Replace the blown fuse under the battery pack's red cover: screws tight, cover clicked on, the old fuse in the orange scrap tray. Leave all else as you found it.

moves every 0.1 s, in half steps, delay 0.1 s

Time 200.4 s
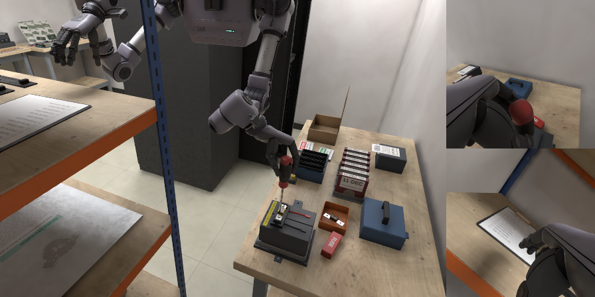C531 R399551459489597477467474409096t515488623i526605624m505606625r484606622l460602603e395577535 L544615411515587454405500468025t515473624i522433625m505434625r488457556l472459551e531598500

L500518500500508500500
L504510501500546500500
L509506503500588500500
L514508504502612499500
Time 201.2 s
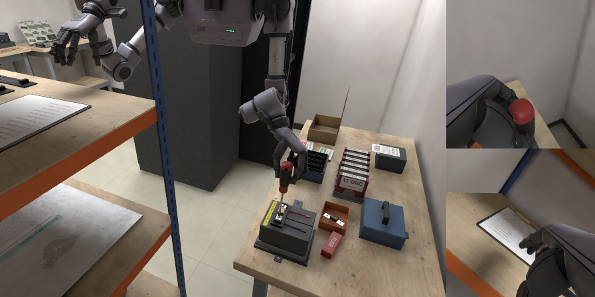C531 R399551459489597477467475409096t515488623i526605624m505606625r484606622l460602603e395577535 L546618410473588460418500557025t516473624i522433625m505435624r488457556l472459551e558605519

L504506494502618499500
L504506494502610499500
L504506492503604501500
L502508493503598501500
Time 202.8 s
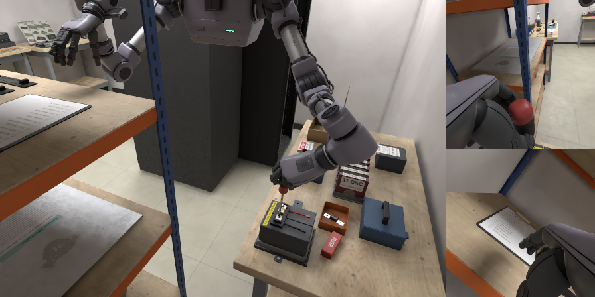C531 R399551459489597477467474409096t515488623i526605624m505606625r484606622l460602603e395577535 L545618409493588548599500515025t516473624i522433625m505434624r488457556l472459551e572574467

L503496503500470500500
L508488504500436500500
L513486506500406500500
L511488507500388500500
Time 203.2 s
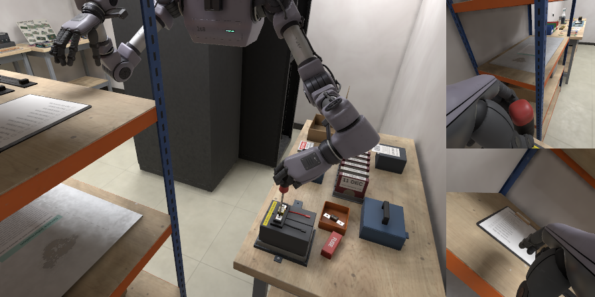C531 R399551459489597477467475409096t515488623i526605624m505606625r484606622l460602603e395577535 L546617409480588544590499543025t515473624i522433625m505434624r488457556l472459551e581577473

L506492513499392503500
L502494514499396503500
L497494511499400503500
L495494512497404503500
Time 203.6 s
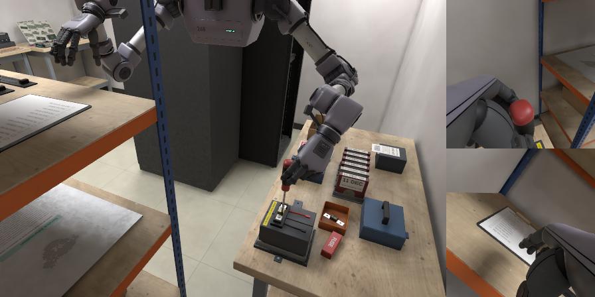C531 R399551459489597477467475409096t515488623i526605624m505606625r484606622l460602603e395577535 L547616410457588519536498593025t514473624i522433625m505434624r488457556l472459551e607576497

L495494512497402503500
L495496512496396501500
L493496511496390501500
L490496509498382501500
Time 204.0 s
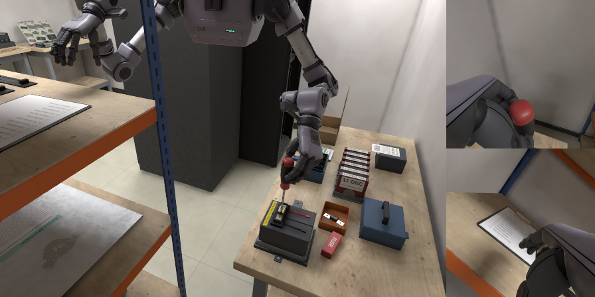C531 R399551459489597477467475409096t515488623i526605624m505606625r484606622l460602603e395577535 L546615411455588484466500594025t514473624i522433625m505434624r488457556l472459551e598589513

L490496507500380500500
L487496506500380500500
L485496507499376498500
L484496503499376498500
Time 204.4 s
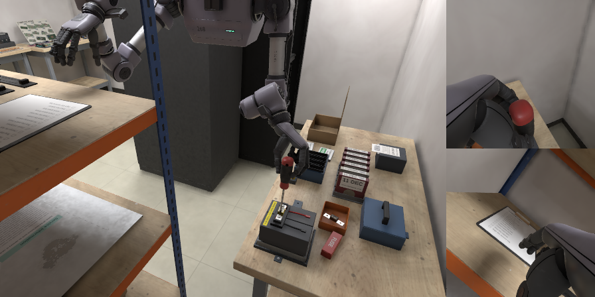C531 R399551459489597477467474409096t515488623i526605624m505606625r484606622l460602603e395577535 L546615411481587455407499537025t514473624i522433625m505434624r488457556l472459551e554605517

L483494499499382498500
L489492497499418498500
L494494500501462497500
L501500502502490499500
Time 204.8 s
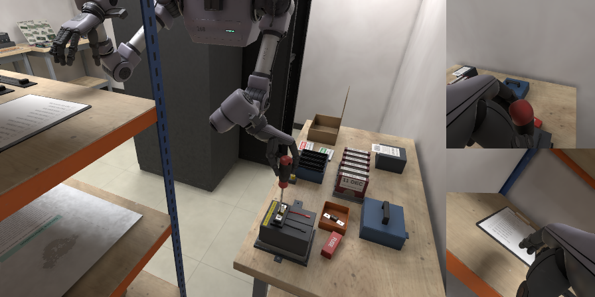C531 R399551459488597477467474409096t515488623i526605624m505606625r484606622l460602603e395577535 L544614411515587453405500470025t514473624i522433625m505434624r488457556l472459551e532599501

hold
hold
hold
hold
L497506499
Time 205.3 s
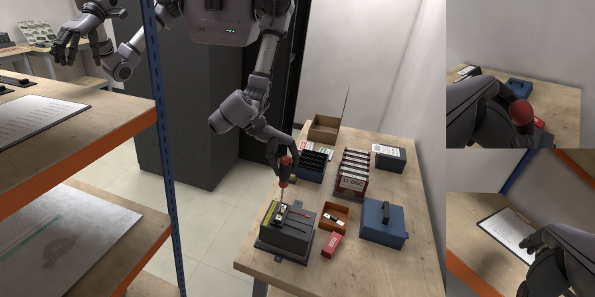C531 R399551459489597477467474409096t515488623i526605624m505606625r484606622l460602603e395577535 L544614411515588454405500468025t514473624i522433625m505434624r488457556l472459551e531598500

L497514497
L497518499
L500516500
L500514500t506464485
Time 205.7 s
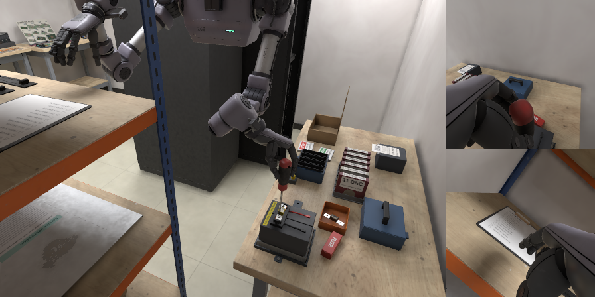C531 R399551459489597477467474409096t515488623i526605624m505606625r484606622l460602603e395577535 L544617411515588454405500468025t514473624i522433625m505434624r488457556l472459551e531598500

L502514499500508500500
L504510501500546500500
L509508503501588502500
L513506506500610500500
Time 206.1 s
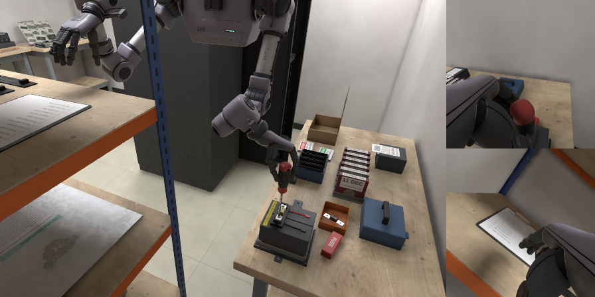C531 R399551459489597477467474409096t515488623i526605624m505606625r484606622l460602603e395577535 L544618410505587452401500489025t516473624i522433625m505435624r488457556l472459551e533600504

L511506503500616500500
L510506499500618500500
L510506497500618500500
L507506496500616500500
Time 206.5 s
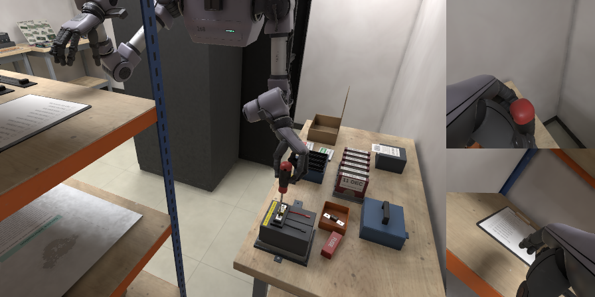C531 R399551459489597477467475409096t515488623i526605624m505606625r484606622l460602603e395577535 L545619410469588463424500565025t517473624i522433625m505435624r488457556l472459551e558605519

L505506496502616499500
L503506497503610501500t502464485i498521493m500516494
L503506495503602501500
L504506494503598501500
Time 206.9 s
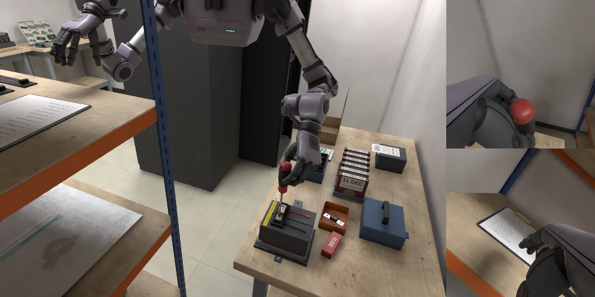C531 R399551459489597477467474409096t515488623i526605624m505606625r484606622l460602603e395577535 L545619410452588497494500600025t517473624i522433625m505435624r488457556l472459551e598590513

L504508492503594501500
L500508494502598499500
L496508493502608499500
L492508496501614502500
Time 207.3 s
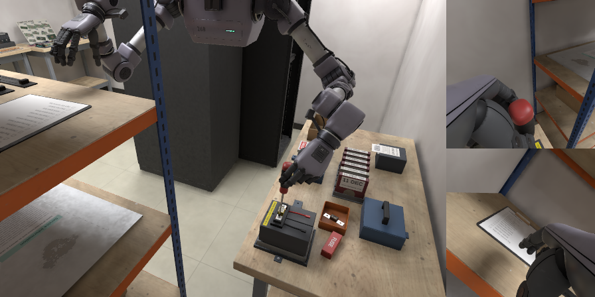C531 R399551459489597477467474409096t515488623i526605624m505606625r484606622l460602603e395577535 L546619409462588528559499581025t516473624i522433625m505434624r488457556l472459551e604578496

L489508497501618502500
L488506502503604501500
L489504506504566499500
hold
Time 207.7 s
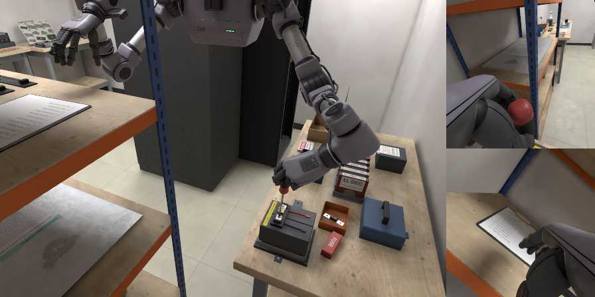C531 R399551459488597477467474409096t515488623i526605624m505606625r484606622l460602603e395577535 L546619408490588547598501520025t516473624i522433625m505434625r488457556l472459551e577576470

L500506506501506497500
hold
hold
hold
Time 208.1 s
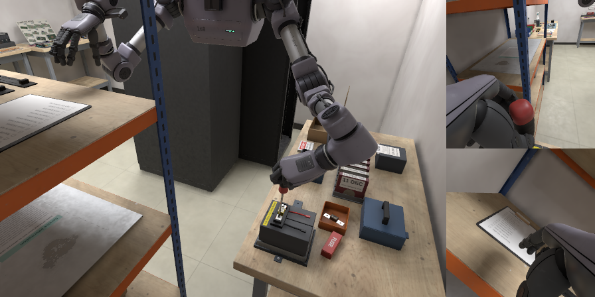C531 R399551459489597477467474409096t515488623i526605624m505606625r484606622l460602603e395577535 L545619409493587548599500515025t515473624i522433625m505434625r488457556l472459551e573574467

L505496503500468500500
L508488504499434498500
L513486508499406498500
L507486508500390500500
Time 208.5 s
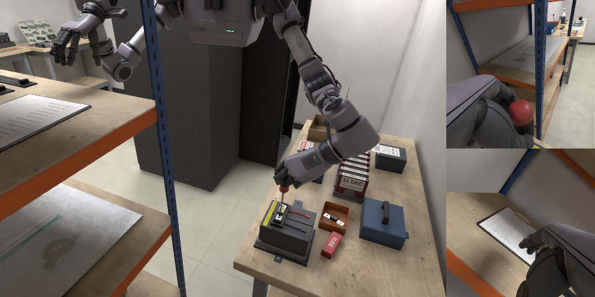C531 R399551459489597477467475409096t515488623i526605624m505606625r484606622l460602603e395577535 L546617409481588544590498543025t514473624i522433625m505434625r488457556l472459551e582577474

L504492513499390503500
L500494513497398503500
L497496511497402503500
L494496513497404505500
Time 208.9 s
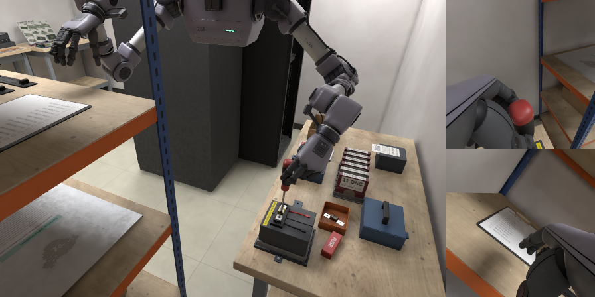C531 R399551459489597477467475409096t515488623i526605624m505606625r484606622l460602603e395577535 L547616410457588518536498593025t514473624i522433625m505434625r488457556l472459551e607576498

L493496511497402503500
L493494511498396501500
L492494509498390501500
L492496507498386501500
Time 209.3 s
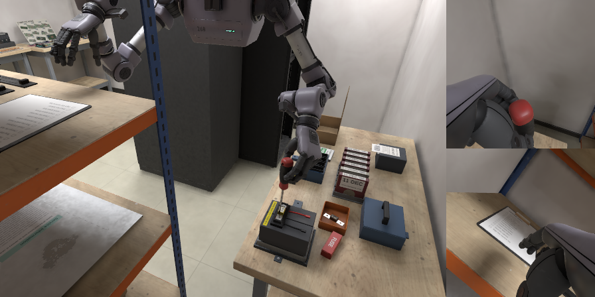C531 R399551459489597477467475409096t515488623i526605624m505606625r484606622l460602603e395577535 L546615411455588484466499594025t514473624i522433625m505434625r488457556l472459551e596591514

L490496507498380501500
L487496506500378500500
L484496503499376498500
L483496499501378497500
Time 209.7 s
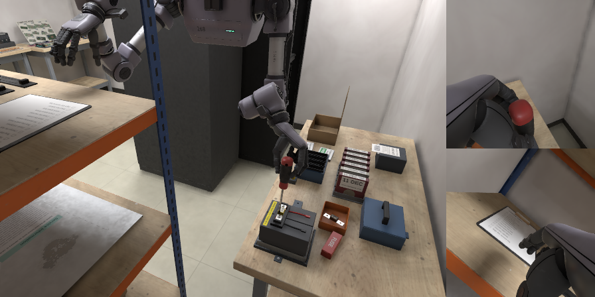C531 R399551459488597477467474409096t515488623i526605624m505606625r484606622l460602603e395577535 L545615411481587455407499537025t514473624i522433625m505434625r488457556l472459551e553605517

L487496498501380497500
L491492497499416498500
L496494499499462498500
hold
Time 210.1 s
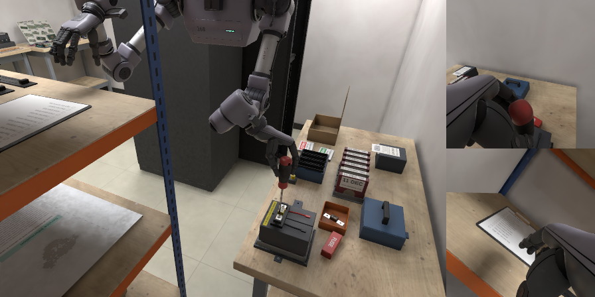C531 R399551459488597477467474409096t515488623i526605624m505606625r484606622l460602603e395577535 L544614411515587453405500470025t514473624i522433625m505434625r488457556l472459551e531598501

L500500500
hold
hold
hold
L501508502
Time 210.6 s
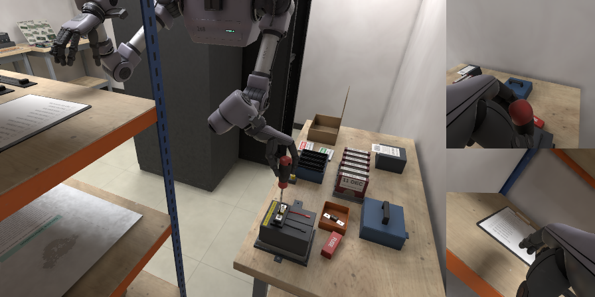C531 R399551459489597477467474409096t515488623i526605624m505606625r484606622l460602603e395577535 L544614411515587454405500468025t514473624i522433625m505434625r488457556l472459551e531598499

L501514504
L501518504
L501516502
L500514500t506465485i498521492m500518492
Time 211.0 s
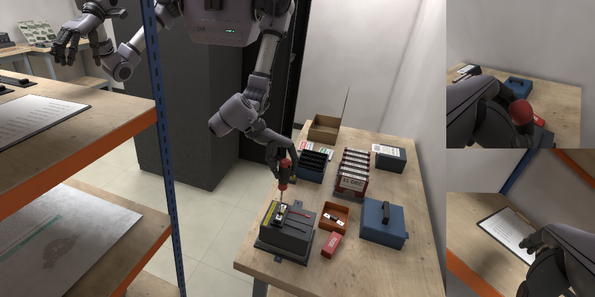C531 R399551459489597477467474409096t515488623i526605624m505606625r484606622l460602603e395577535 L544617411515588454405500468025t514473624i522433625m505434625r488457556l472459551e531598500

L503514501500506500500
L507510502500546500500
L511506503500588500500
L514506504502612499500
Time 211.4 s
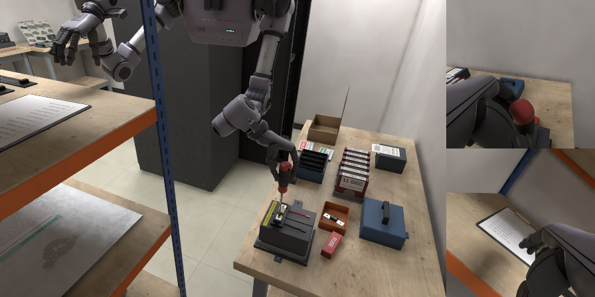C531 R399551459489597477467474409096t515488623i526605624m505606625r484606622l460602603e395577535 L545619411506587452401500489025t516474624i522433625m505435624r488457556l472459551e533600504

L513506500500616500500t503464485m500516493
L511506496500616500500
L511506494500618500500
L506506494500618500500
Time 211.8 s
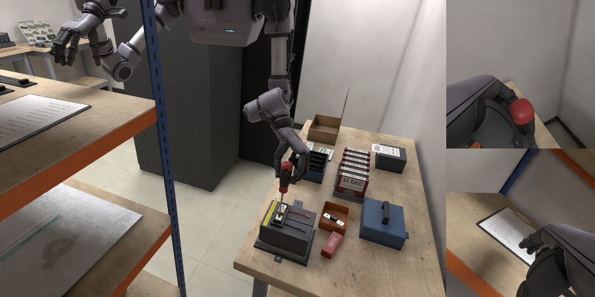C531 R399551459489597477467475409096t515488623i526605624m505606625r484606622l460602603e395577535 L546619411469588463424500565025t517474624i522433625m505435624r488457556l472459551e558605519

L504506494503616501500
L503506495503610501500
L504506492503600501500
L502508493503596501500
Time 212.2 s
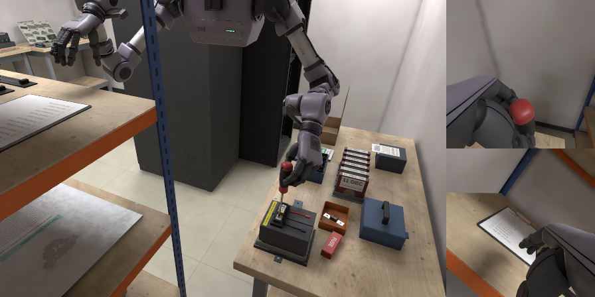C531 R399551459489597477467474409096t515488623i526605624m505606625r484606622l460602603e395577535 L546619410452588497494500600025t517474624i522433625m505435624r488457556l472459551e599589513

L501506491502596499500
L499506492500598500500
L494506494501606502500
L490506495503614501500t501464485m500515494
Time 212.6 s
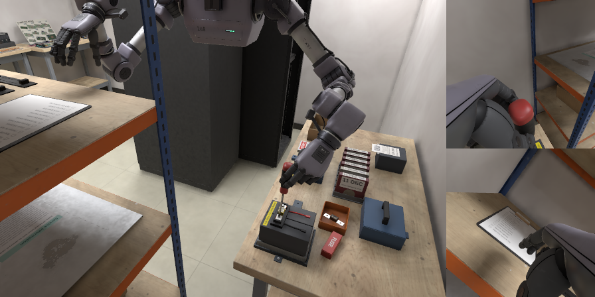C531 R399551459489597477467474409096t515488623i526605624m505606625r484606622l460602603e395577535 L547619409462588528559499581025t517474624i522434625m505435624r488457556l472459551e604578495

L486506496502618499500
L485506500500606500500
L487504504503566501500
hold
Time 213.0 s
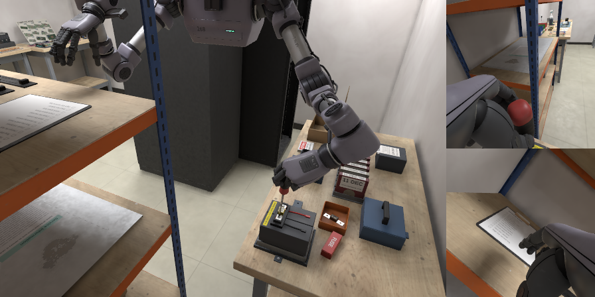C531 R399551459488597477467474409096t515488623i526605624m505606625r484606622l460602603e395577535 L545619408491588547598500519025t515474624i522434625m505434625r488457556l472459551e577576470

hold
hold
L499506503500502500500
hold
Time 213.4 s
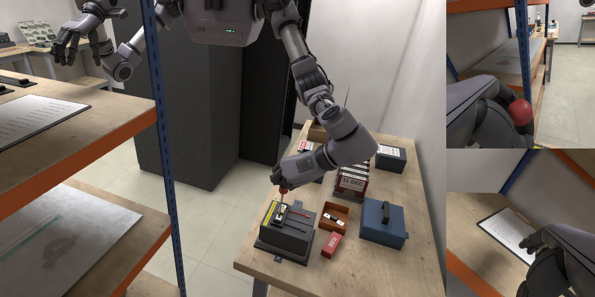C531 R399551459489597477467474409096t515488623i526605624m505606625r484606622l460602603e395577535 L545619408493588548599500515025t515473624i522434625m505434625r488457556l472459551e572574466

hold
L504496505500468500500
L508490506499434498500
L516486510500406500500
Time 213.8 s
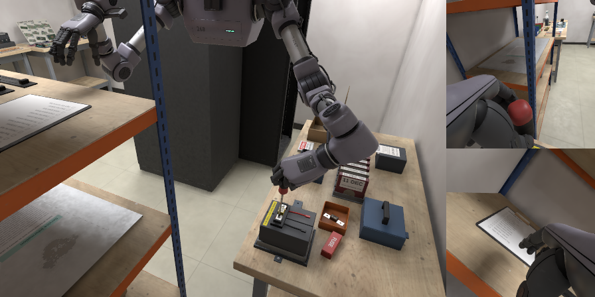C531 R399551459489597477467474409096t515488623i526605624m505606625r484606622l460602603e395577535 L545618408487588546596499529025t514473624i522434625m505434625r488457556l472459551e575575469

L511486507498388501500t506464485m500518492
L506490513499390503500
L500494515499398504500
L497496511499402504500
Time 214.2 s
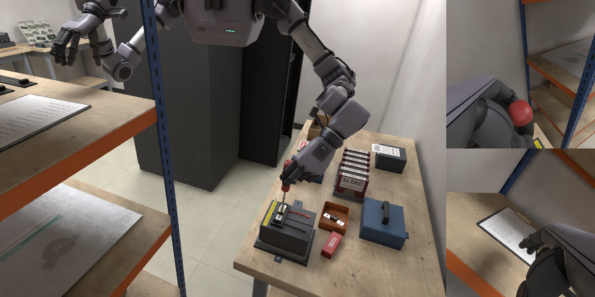C531 R399551459489597477467475409096t515488623i526605624m505606625r484606622l460602603e395577535 L547616409461588525551498586025t514473624i522433625m505434625r488457556l472459551e603577492

L495496512497404503500
L494494513496402501500
L495494512496396501500
L495494510498390501500
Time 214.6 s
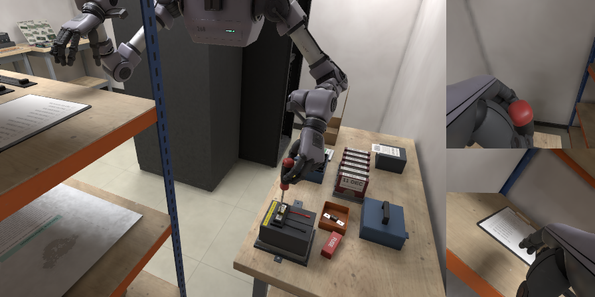C531 R399551459489597477467475409096t515488623i526605624m505606625r484606622l460602603e395577535 L546615410453588493485499599025t514473624i522433625m505434625r488457556l472459551e604584510

L493496511498386501500
L489496510498378501500
L484498509500374500500t507464485
L483496506502378499500
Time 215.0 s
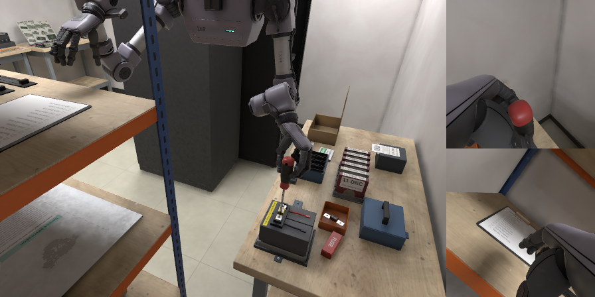C531 R399551459489597477467474409096t515488623i526605624m505606625r484606622l460602603e395577535 L546615411472587460417499556025t514473624i522433625m505434625r488457556l472459551e564604518

L484496501501378497500
L482494497499382498500
L487494498499418498500
L496494499499460498500
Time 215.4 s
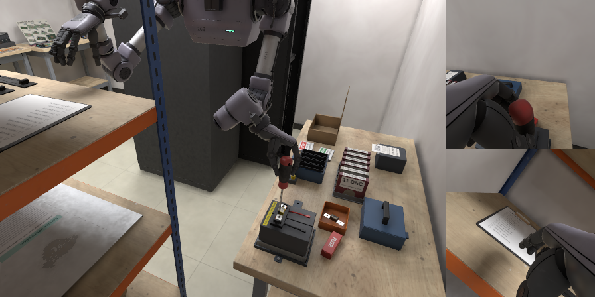C531 R399551459488597477467474409096t515488623i526605624m505606625r484606622l460602603e395577535 L544614411511587452403499477025t516474624i522433625m505435625r488457556l472459551e534600505

hold
hold
hold
hold
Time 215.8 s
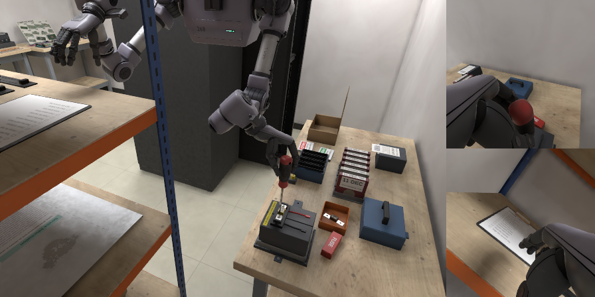C531 R399551459489597477467474409096t515488623i526605624m505606625r484606622l460602603e395577535 L544614411515587454405500468025t516474624i522433625m505435625r488457556l472459551e531598500

hold
L501504497504500501500
L504508494507500502500
L504510494
L501510497t504464485m500516493
